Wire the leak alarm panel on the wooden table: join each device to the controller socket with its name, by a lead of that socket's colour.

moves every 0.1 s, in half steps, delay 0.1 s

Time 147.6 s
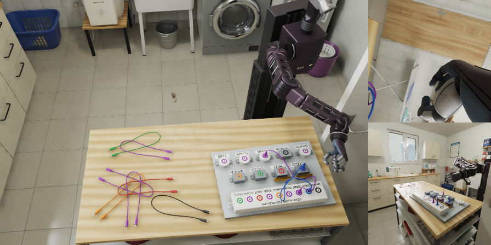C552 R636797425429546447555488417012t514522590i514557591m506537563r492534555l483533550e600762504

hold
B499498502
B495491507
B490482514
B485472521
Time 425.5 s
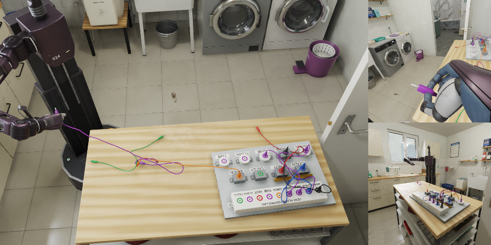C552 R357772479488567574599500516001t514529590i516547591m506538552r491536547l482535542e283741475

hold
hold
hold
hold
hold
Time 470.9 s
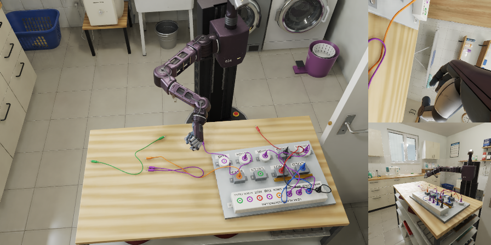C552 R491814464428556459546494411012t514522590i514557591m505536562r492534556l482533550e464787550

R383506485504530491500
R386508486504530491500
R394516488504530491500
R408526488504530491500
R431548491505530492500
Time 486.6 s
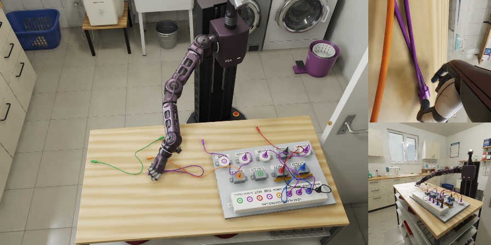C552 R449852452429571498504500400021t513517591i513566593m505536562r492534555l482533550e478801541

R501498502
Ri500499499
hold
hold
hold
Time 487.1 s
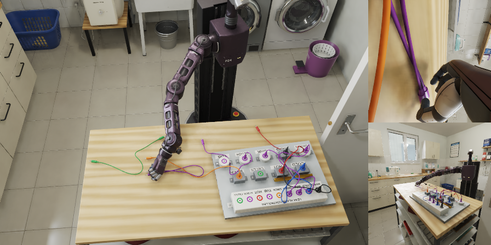C552 R449852452429570498504500400017t514518590i514561591m505536562r492534555l482533550e479801541

R501492506i500499500
R501486509t500504499i501495499m500500499r500500499l501500499
R501478516499500498500t500501500i500498500m500501500r499500500
R500474523t500506499i501495498m500500498r500500499e462478519
R500476523t500500501i500499500m500500501r500500501e467474518
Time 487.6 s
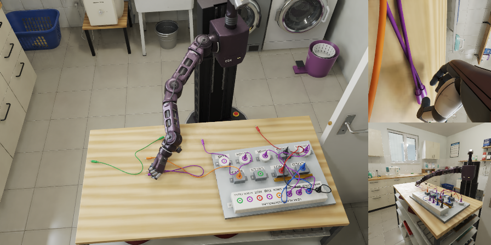C552 R449850453429571497504500400014t514521590i514558591m505537562r492534555l482533550e476800542

R501484521t500504499i501495499m500500499r500500499l500500499e477482512
Rt500499500i500499501m500500501r500500501l500500501e490492506
Rt501505499i501495499m500500498r500500499l500500499
Rt500499501i499503501m500500501r500500501l500500501
hold
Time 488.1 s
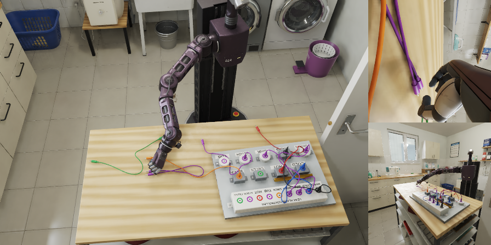C552 R449847456429571497504500400009t514523589i515554590m505537562r492534555l482533550e471796545

hold
R501506502500498500500t500501500i500498500
R502518499t500505498i501493498m500500498r500500498l500500499
R502526499500496500500t500502499i500498499m500500499r500500499l500500499
R502528499t500499501i500501501m500500501r500500501l501500500
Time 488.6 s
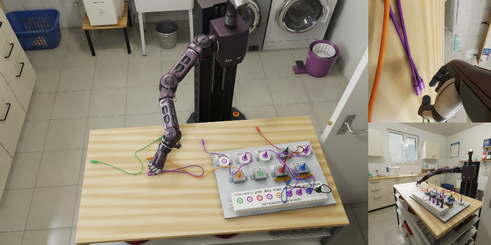C552 R449848456430571497505500400008t514524590i515554591m505537562r492534555l482533550e472797545

R502522499m500500501r500500501l500500501
R503516501m500500501
R502518499
R502518496503500501500
R502518496i499502503
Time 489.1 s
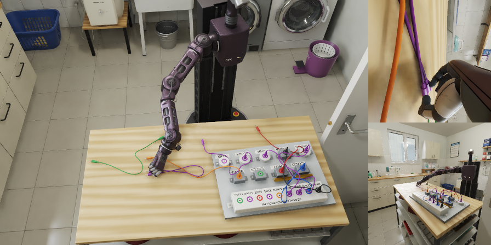C552 R449852456430571495506499400009t514524591i515554590m505537562r492534556l482533550e473799544

hold
Ri499503504
Ri499504504
hold
R503514498t499494500i498512504
R503504498i498513504
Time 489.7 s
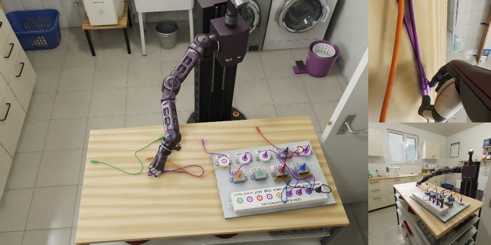C552 R449852455430571495505498400009t514523591i515553590m505536562r492534556l482533550e474799543

R501502494i498513503
R499502487i499510503
R500502481i499503501
R505494481i501496499
R506494487i501493498
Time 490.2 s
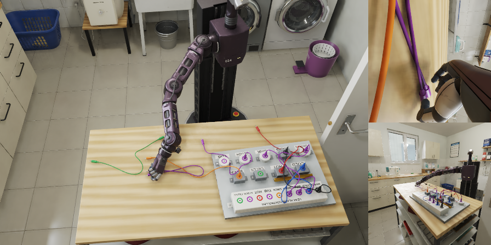C552 R449852452430571496506500400022t513518591i513567594m505537562r492534556l482533550e477800542

hold
hold
Ri500499499
hold
hold
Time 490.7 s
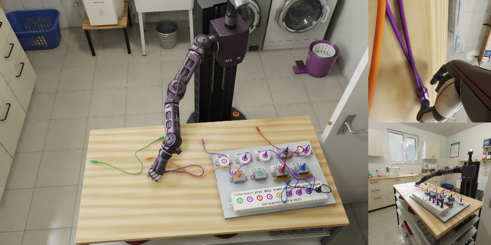C552 R449852450429571496506500400018t513518591i514561592m505537562r492534556l482533550e481801540

hold
R500492504t501504499i500496500
R501486509t500503499i500497499l501500499
R501478516t501504500i501497500l501500500
R500474523t500503499i500497499m500500499r500500499l500500499
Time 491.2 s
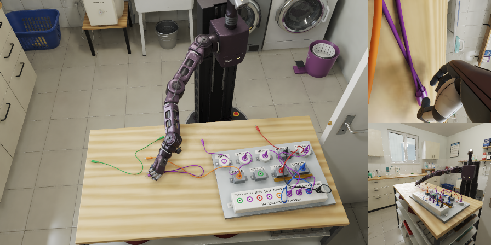C552 R450851451429571496506500400014t514520590i514558591m505537562r492534556l482533550e480800540

R499478524t501501501i500499501m499500500r500501500l500500501
R500484519t500502499i500497499m500500499r500500499l500500499
R502492511t500499501i500500501m500500501r500500501l501500500
Ri500501500
hold
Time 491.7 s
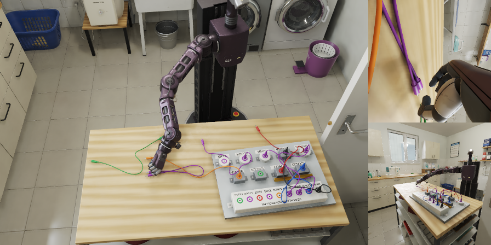C552 R449847455429571496506500400011t514522590i514556591m505536562r492534555l482533550e472797544

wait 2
R499498506t499494499i499506500
R494498509t498485503i498517505
R488500512t499483507i499517507
R483500515t499488506
R483500518t500494503i500504502
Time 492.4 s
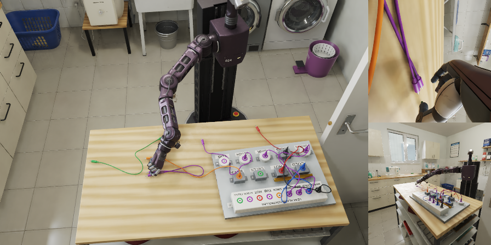C552 R448847456429571496506500400032t513509594i513571596m505536563r492534556l483533550e471796545

R484500517
R484500517
R485500514
R487498513
R490498511
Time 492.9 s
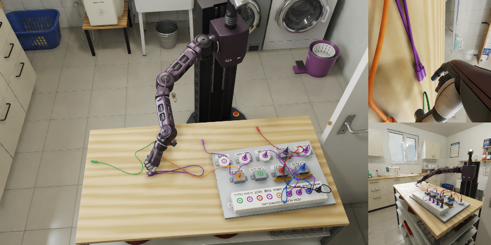C552 R444847459429571496506500400039t513504597i513575598m505536563r492534556l483533550e467796548

hold
hold
hold
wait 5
R501500502502500492500
R498502501506500482500
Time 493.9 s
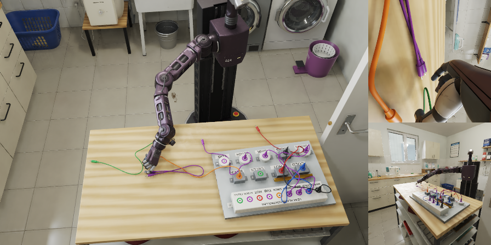C552 R442847460429571496506500400039t513504597i513575598m505536563r492534556l483533550e465796549

R494502501511500472500
R493504500513502468500
R493504500512502467500
R496508500510502470500
R498510501507500481500
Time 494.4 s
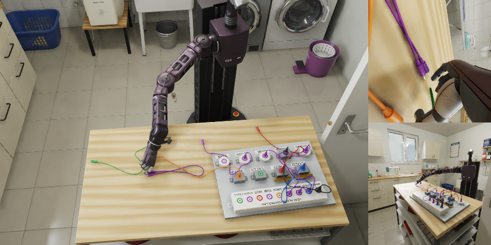C552 R441849460446584504505508400039t513504597i513575598m505536563r492534556l483533550e469796547

R503514501
R507510496
R511504491
R515500486
R519500486
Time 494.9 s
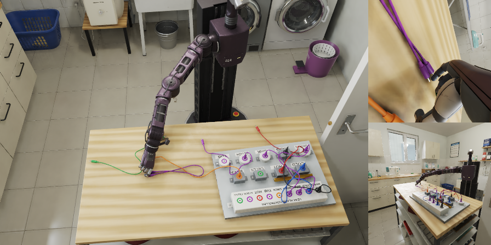C552 R442852459454588506506510401039t513504597i513575598m505536563r492534556l483533550e475798543

R519498488
R516498492i500501500e558506476
Re542504484
R505500504
hold
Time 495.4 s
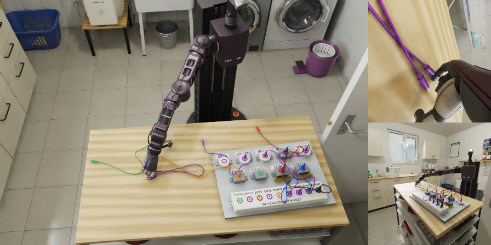C552 R445852455454588506506510401040t513504597i512575598m505536563r492534556l483533550e487800536

hold
hold
hold
hold
Ri501499501
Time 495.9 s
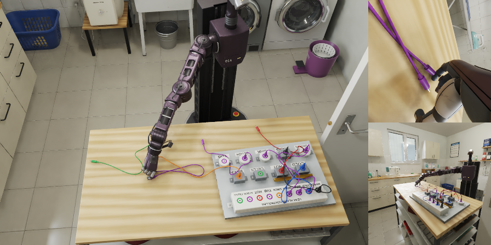C552 R445852456454588506506510401040t513504597i512576598m505536563r492534556l483533550e488800536

hold
hold
hold
Re502492496
hold
